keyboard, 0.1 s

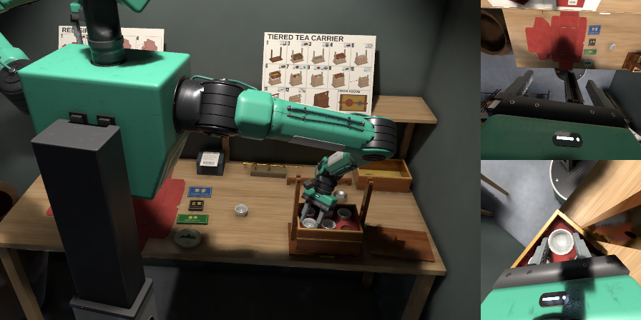R 253 974 1087, -31 90 -32, -71 0 70, 49. L -455 411 1307, 0 100 0, 97 0 -22, 110. Base. Camera 1868, 1 55 84, 100 -1 0

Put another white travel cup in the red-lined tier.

R> x8
